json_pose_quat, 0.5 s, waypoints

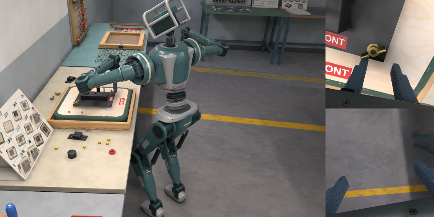R 294 -455 186, 0 0 -100, 71 70 0, 110. L 327 176 110, -2 1 -100, 74 -67 -2, 38. Base. Camera -1156 1284 1030, 60 -63 -50, -71 -70 4
{"right": {"position": [0.294, -0.455, 0.186], "rotation": [0.001, -0.385, -0.923, 0.000], "gripper": 0.110}, "left": {"position": [0.327, 0.176, 0.110], "rotation": [0.009, -0.913, -0.408, 0.006], "gripper": 0.038}, "base": [0.000, 0.000, 0.000]}

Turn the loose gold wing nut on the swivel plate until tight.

{"right": {"position": [0.293, -0.455, 0.186]}, "left": {"position": [0.355, 0.213, 0.111], "rotation": [0.010, -0.882, -0.471, 0.004], "gripper": 0.039}}
